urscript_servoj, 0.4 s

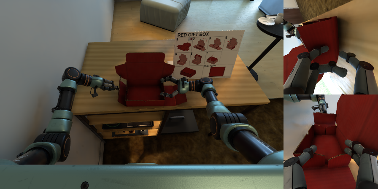R joints 34 11 34 87 -88 -28, 580 -127 900, 11 97 -22, 99 -9 13, 72, tips 0 -45 145, 12 44 147, -12 44 146. L joints 21 13 75 63 -87 -98, 567 155 914, 17 -77 -62, 19 64 -74, 9, tips 0 30 141, 12 -14 146, -12 21 98. Torso joints 784. Base. Head 0 57. Camera 121 1 1532, 54 0 -84, 0 -100 0
servoj([0.5987, 0.1965, 0.6004, 1.5131, -1.5431, -0.4962]) # right
rq_move(109) # right
set_thumb([0.000, -0.045, 0.145]) # right
set_index([0.012, 0.044, 0.147]) # right
set_middle([-0.012, 0.044, 0.146]) # right
servoj([0.3660, 0.2262, 1.3141, 1.1022, -1.5128, -1.7097]) # left
rq_move(237) # left
set_thumb([0.000, 0.030, 0.141]) # left
set_index([0.012, -0.014, 0.146]) # left
set_middle([-0.012, 0.021, 0.098]) # left
set_torso([0.784])
set_base([0.000, 0.000, 0.0000])
set_head([-0.0017, 0.9987])

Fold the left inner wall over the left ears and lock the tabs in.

servoj([0.6068, 0.1948, 0.5688, 1.5023, -1.5416, -0.5001]) # right
rq_move(107) # right
set_thumb([0.000, -0.047, 0.145]) # right
set_index([0.012, 0.045, 0.147]) # right
set_middle([-0.012, 0.043, 0.147]) # right
servoj([0.3905, 0.1446, 1.2234, 1.1791, -1.4916, -1.7850]) # left
rq_move(234) # left
set_thumb([0.000, 0.029, 0.141]) # left
set_index([0.012, -0.018, 0.148]) # left
set_base([0.000, 0.000, -0.0002])
